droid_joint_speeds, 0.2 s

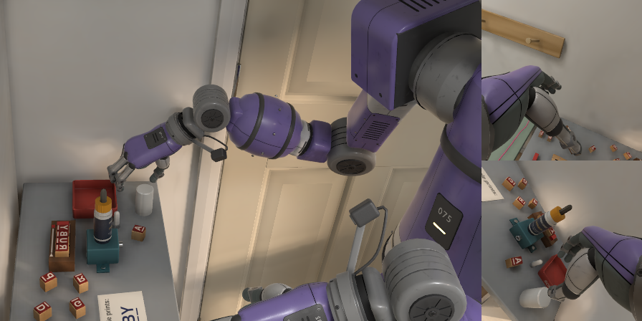R joints -10 21 34 112 26 -62 -27, 318 -490 111, 5 -35 -93, 100 0 6, 56, tips 15 11 124, 24 82 125, 6 82 126, -10 40 66. L joints 27 14 -12 134 25 -87 65, 442 58 355, 26 -71 -65, -95 -31 -5, 96, tips 15 12 123, 21 -106 124, 4 -106 125, -13 -107 122. Torso joints 540. Base. Camera 696 442 884, -45 -69 -57, -88 46 14

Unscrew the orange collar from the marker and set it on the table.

[0.44, -0.19, -0.08, 0.10, -0.47, -0.48, 0.63, 0.42, 0.000, 0.000, 0.000, 0.000, 0.000, 0.000, 0.000, 0.000, 0.000, 0.000, 0.000, 0.000, 0.00, 0.00, 0.00, 0.00, 0.00, 0.00, 0.00, 0.00, 0.000, 0.000, 0.000, 0.000, 0.000, 0.000, 0.000, 0.000, 0.000, 0.000, 0.000, 0.000, 0.000, 0.000, 0.000, 0.00]
